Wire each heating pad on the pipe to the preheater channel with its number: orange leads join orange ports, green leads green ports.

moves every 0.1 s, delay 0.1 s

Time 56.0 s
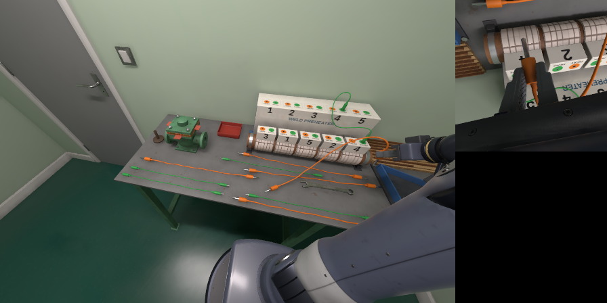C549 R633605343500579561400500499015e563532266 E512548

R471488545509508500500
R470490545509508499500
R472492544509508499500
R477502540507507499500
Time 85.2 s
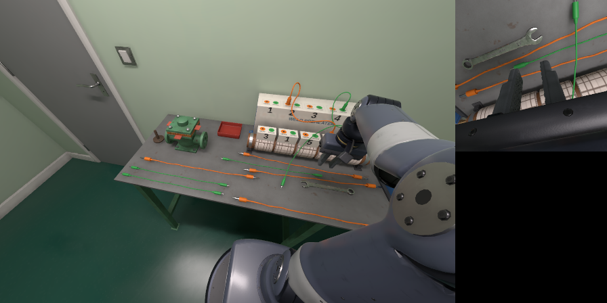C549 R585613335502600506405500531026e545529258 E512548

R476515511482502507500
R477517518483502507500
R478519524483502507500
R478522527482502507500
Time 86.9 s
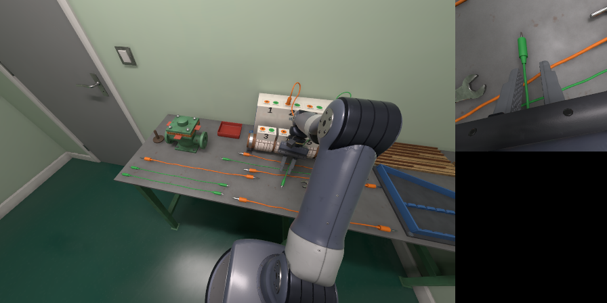C549 R562645348482587455407500538023e555547306 E512548

R499501487509504496500
R498504484510504495500
R497508483510504495500
R497513487506503497500
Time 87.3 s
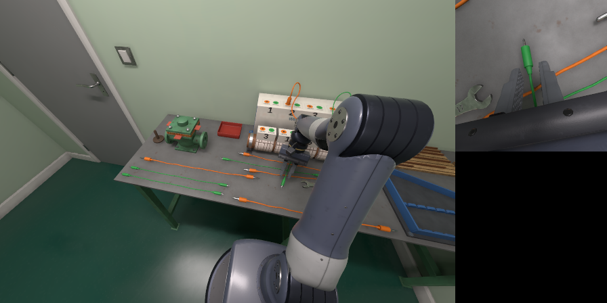C549 R561646343485593467409500542023e553540296 E512548

R498517492
R499516496
R500511498
R500505500
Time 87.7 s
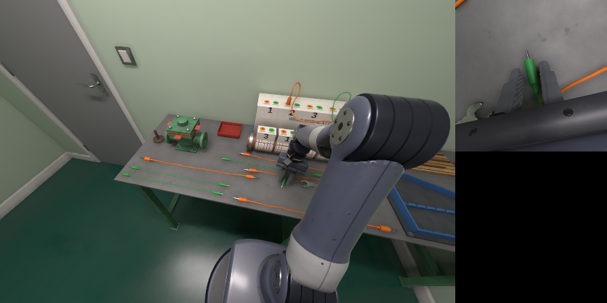C549 R560653339486595472411500545023e552539294 E512548

hold
hold
R500501499500500500477
hold
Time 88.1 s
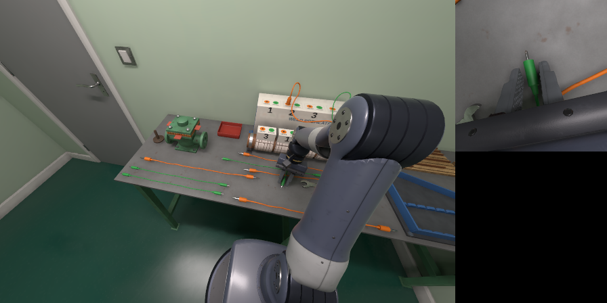C549 R560654339487595472411500545023e553540295 E512548

hold
hold
hold
hold
R500493500
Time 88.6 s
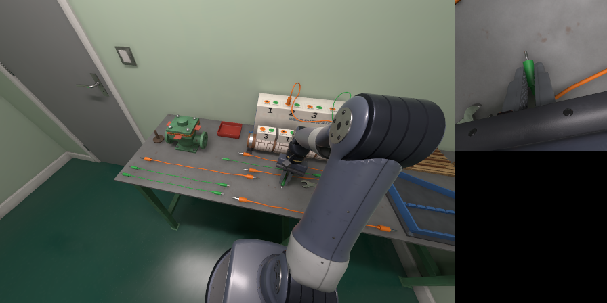C549 R560654339487595472411500545011e553539295 E512548

R500484500
R501472502502500500500
R502463505503500499500
R504455512506500497500
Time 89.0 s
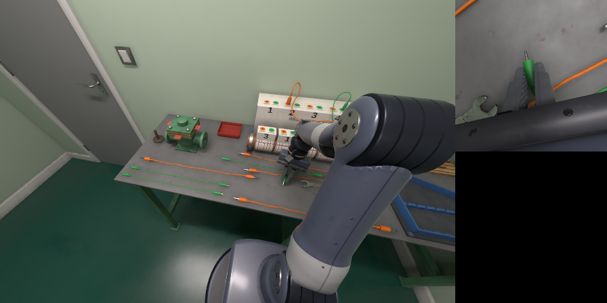C549 R560645340487596474411500545011e552537291 E512548

R506452519509501495500
R508454526513501493500
R509457531516501492500
R510459533517501491500
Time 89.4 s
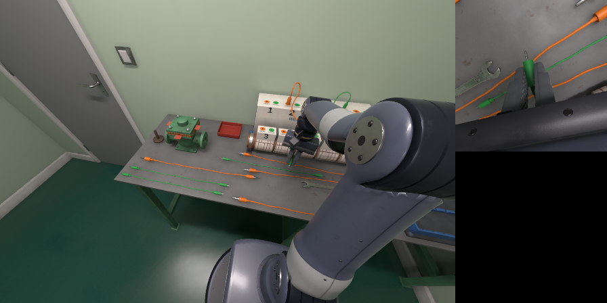C549 R563625350495599490411500546011e548533280 E512548

R511460534517502491500
R511461535516502491500
R511461537517501491500
R511462537517501491500
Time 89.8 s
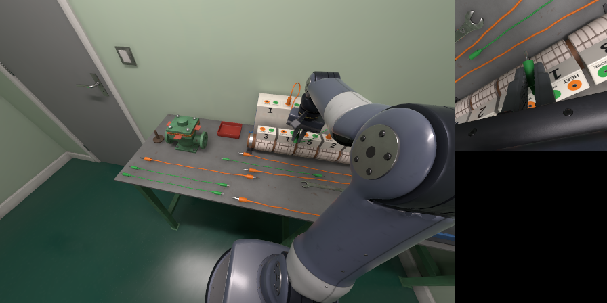C549 R567607365509599515412500548011e546532275 E512548

R512462538517501491500
R512463540517502491500
R512464542517502490500
R513465544517501490500
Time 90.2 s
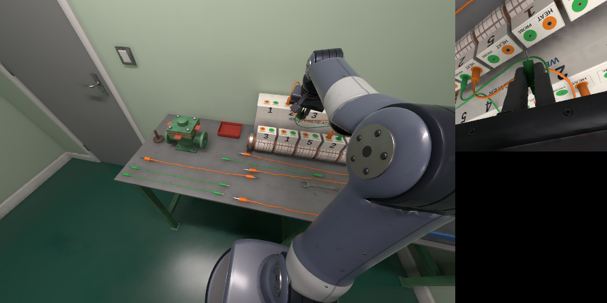C549 R572590383522590538413500550011e546532276 E512548

R513468545516501490500
R513469548516502490500
R513472548516502490500
R512491540514501492500
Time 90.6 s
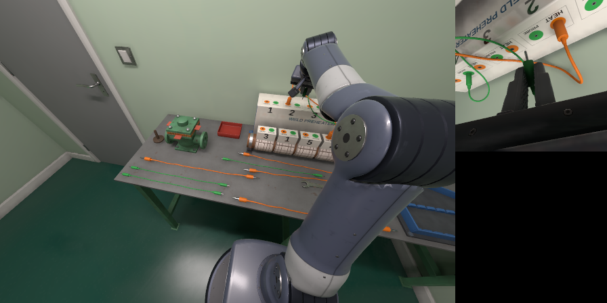C549 R578576403535574557415501552011e546534284 E512548

R509511531512500493500
R505526516507500496500
R502532502
R501528497
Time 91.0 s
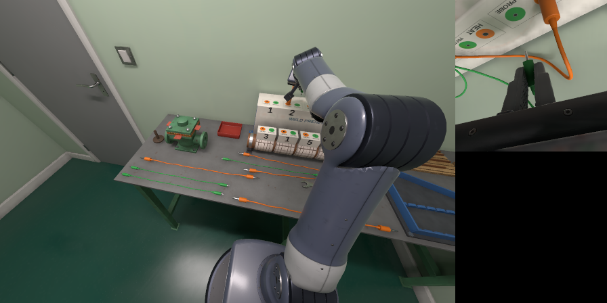C549 R581582415541562567415500552011e546537291 E512548

R500520497
R500510498
hold
hold
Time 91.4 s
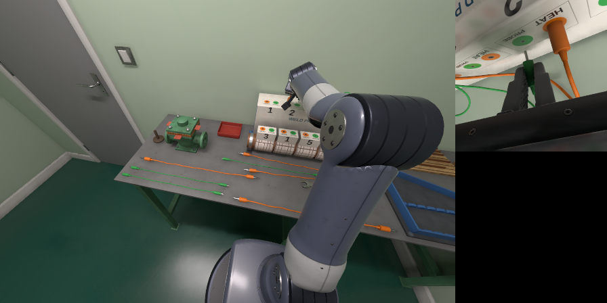C549 R581590414541562567415500552011e547537292 E512548

R500505498
R500511498501500500500
R500511499
R500508499
hold
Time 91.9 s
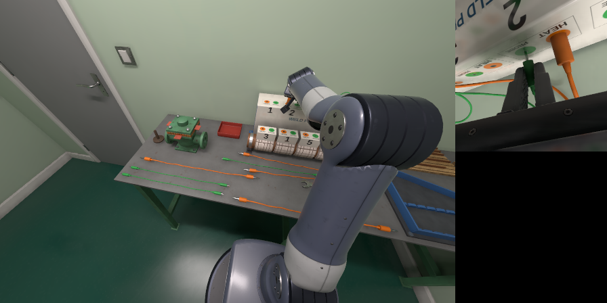C549 R580593414541562567415500552011e547537292 E512548

hold
hold
R500508499
R501515499
R501517499
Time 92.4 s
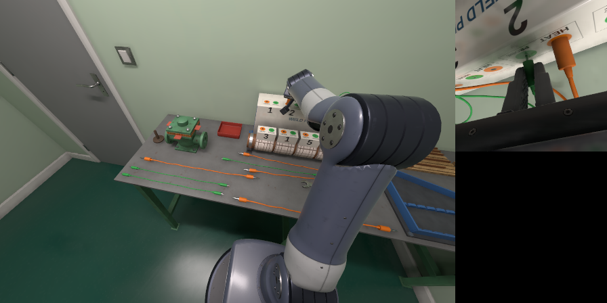C549 R580595414541561567415500552011e547538292 E512548

R501516500498500501500
R501516500
hold
R501511500
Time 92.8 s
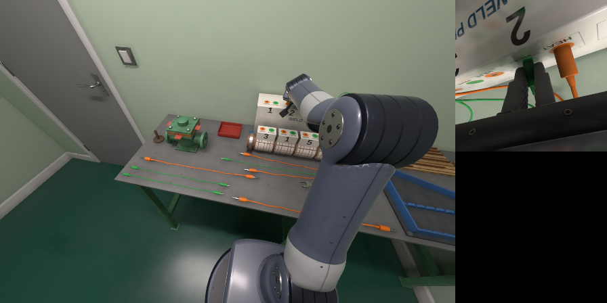C549 R581596415541560569414500552011e547538293 E512548

R501505499
R501502499498501501500
R500499499
R500498499
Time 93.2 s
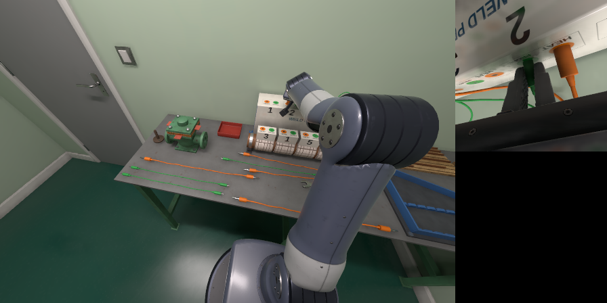C549 R581596414541561567415500552011e547538293 E512548

hold
hold
R500499499500500500512
R500499497
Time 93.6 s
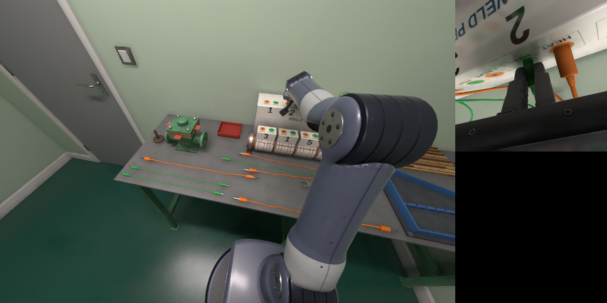C549 R580596414541562567415500553011e547538293 E512548

R496494491
R491487484500499500500
R489482476498496502500
R490482470495493503500
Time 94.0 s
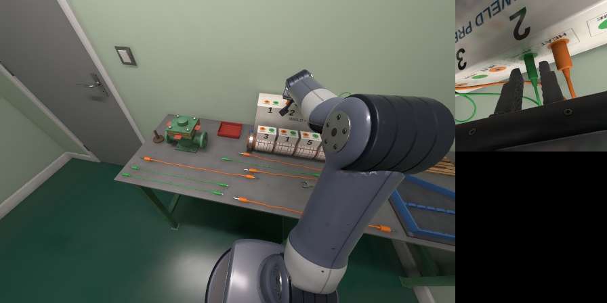C549 R578593409540562567414500551023e546536289 E512548

R494485469492489504500
R496488471489487505500
R498490472488486505500
R497490472489485505500
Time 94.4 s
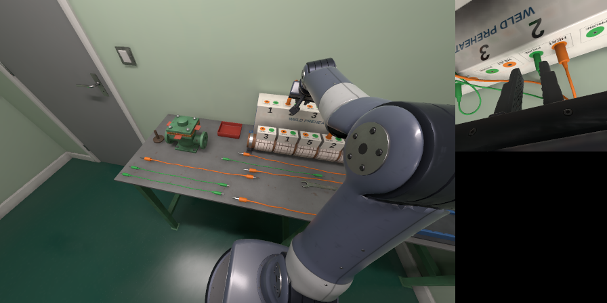C549 R575586397525573563407500537023e546532277 E512548

R497490472489485504500
R498489471488486503500
R498490470488486502500
R499490470488486501500
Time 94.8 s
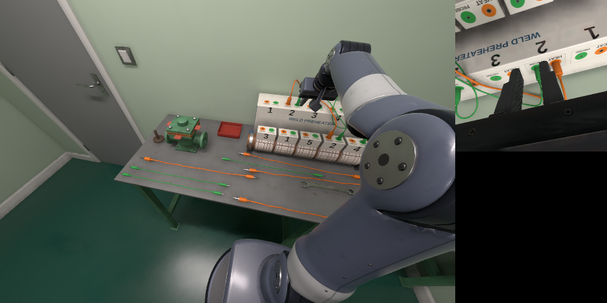C549 R574582384508584554401500516023e547531271 E512548

R499489471488486501500
R500490471488486500500
R500491471488485499500
R500493472488486499500
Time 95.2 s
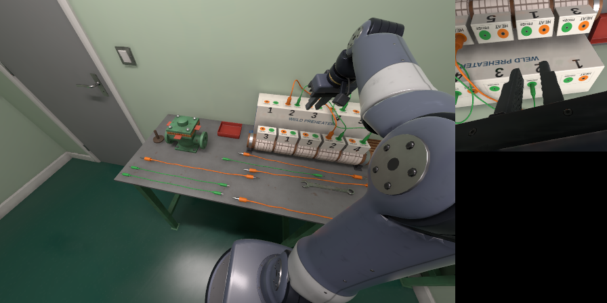C549 R574577371498592538400500494023e547530269 E512548

R501495473487486498500
R502498475488486498500
R502501478488486497500
R503504479488486496500
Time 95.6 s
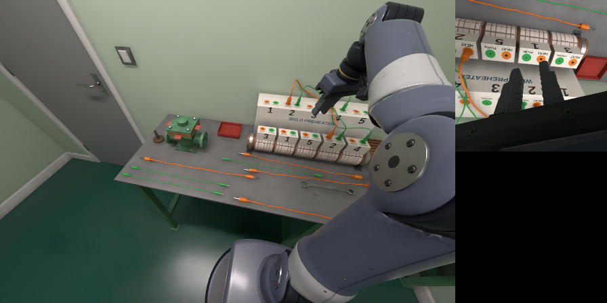C549 R574576360494598520404500473023e548530269 E512548

R503506481488486496500
R504508482489486495500
R504511485490486494500
R504514487490486494500
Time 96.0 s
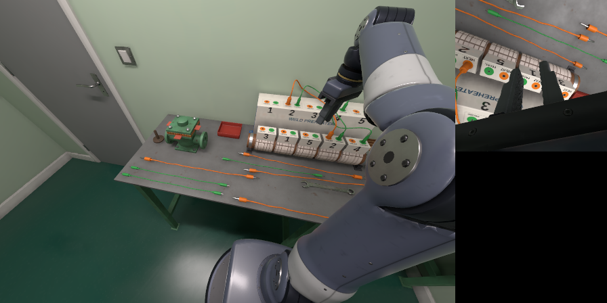C549 R575579352499600502412500453023e548531271 E512548

R505518489489486493500
R506521491490487493500
R506523493491486493500
R507526495491486492500
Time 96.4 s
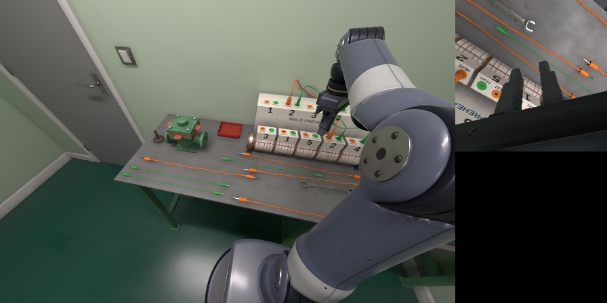C549 R578587348510599488424500435023e548531273 E512548

R507530498492486491500
R507532501493486491500
R508534502493486491500
R508536503493486490500
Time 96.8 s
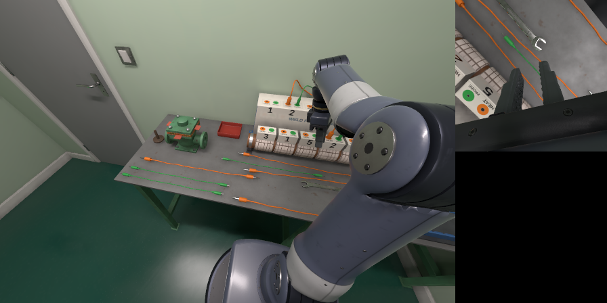C549 R581601348526594480440500420023e547532277 E512548

R508536504494486489500
R508536504495486489500
R508536505495486490500
R509537505496486490500
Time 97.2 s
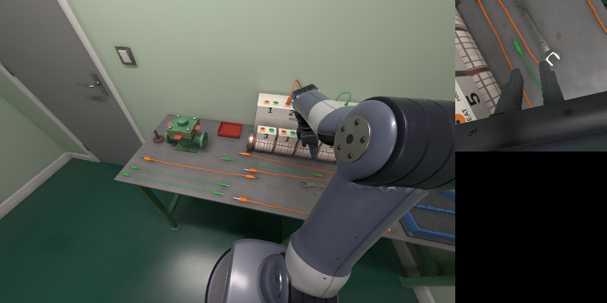C549 R584617350546587479458500409023e546534283 E512548

R513541504497487489500
R515544502497489490500
R516542500498493494500
R516535498500496497500
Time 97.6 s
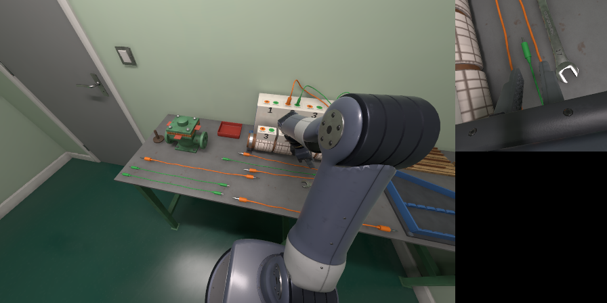C549 R589636351561578484475499403023e546537292 E512548

R513525497
R508516498
R504508498500500500500
hold
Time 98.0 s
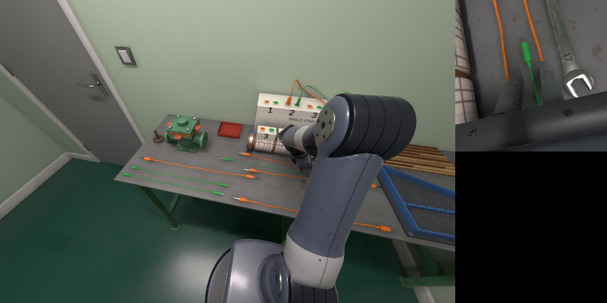C549 R594646351563577485477500403023e548541298 E512548

hold
hold
R504500500500497500506
R508501499500494500500
R512502498500492500500
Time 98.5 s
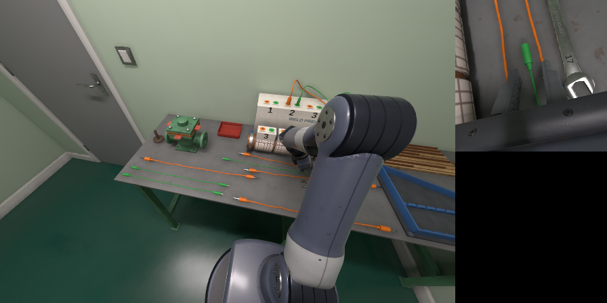C549 R595646351563576487481500402029e549541299 E512548

R515503498500490500500
R515506499501490500500
R513509499501493500500
R509510499500496500500
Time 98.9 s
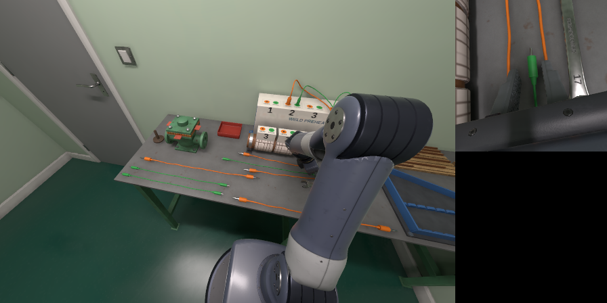C549 R601648350564577496494500400029e551540297 E512548

R505510499
R503505499
R501501500
R500500500500500500471
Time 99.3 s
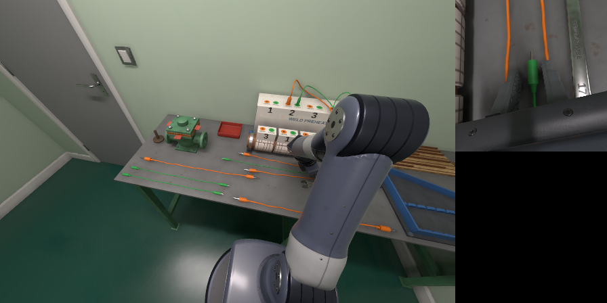C549 R603652350564577498496500400029e553541298 E512548

hold
hold
hold
hold
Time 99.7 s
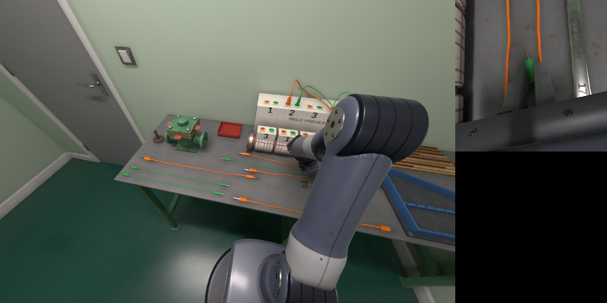C549 R603652350564576497496500400011e553541298 E512548

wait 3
R500492499
R500482499
R497471496501502501500
R491465493500504503500
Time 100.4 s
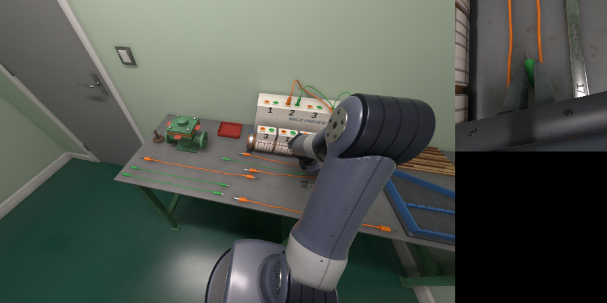C549 R603648350564577498496500400011e552540296 E512548

R480468486500509506500
R470476479501513509500
R465487475502515511500
R464495475502516511500
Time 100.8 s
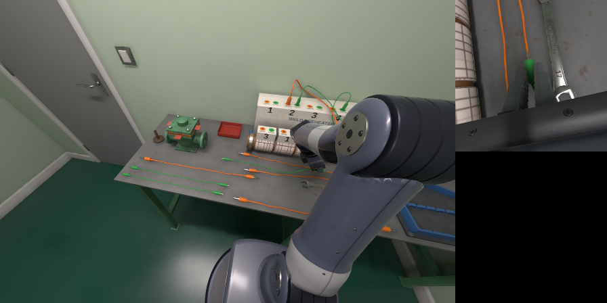C549 R595635345557582491484500401011e548534284 E512548

R464499475503516511500
R463498475504516511500
R464494475504517510500
R465489475504517510500
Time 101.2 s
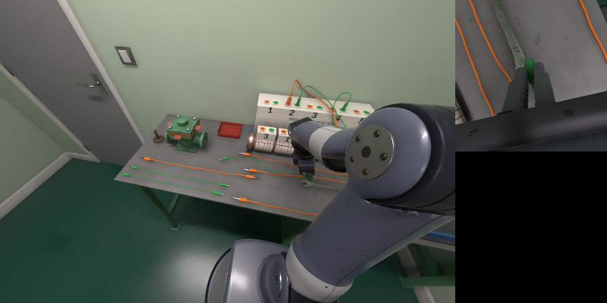C549 R579633334540590484461501408011e545531274 E512548

R467481474504517509500
R470472474505517508500
R473464474504517506500
R476458475504517505500
